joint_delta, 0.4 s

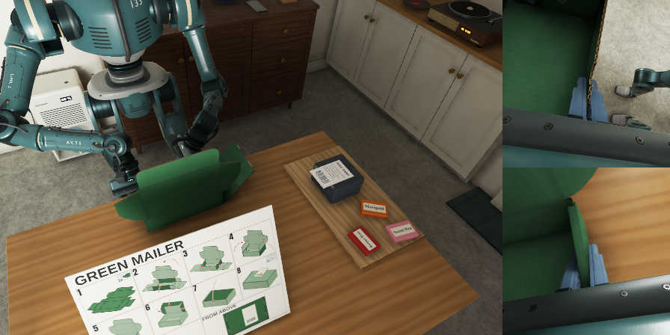R joints 52 31 -74 96 25 -72 67, 552 -118 854, 59 0 -81, 0 -100 0, 10. L joints 24 8 -26 93 50 -90 -57, 449 10 858, 2 -60 -80, -100 0 -2, 3. Torso joints 436. Base. Camera 1191 -119 1688, -59 33 -74, 45 89 4

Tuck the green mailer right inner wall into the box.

R464514469531365534583499 L501499499494498503498497 T499 B500500500
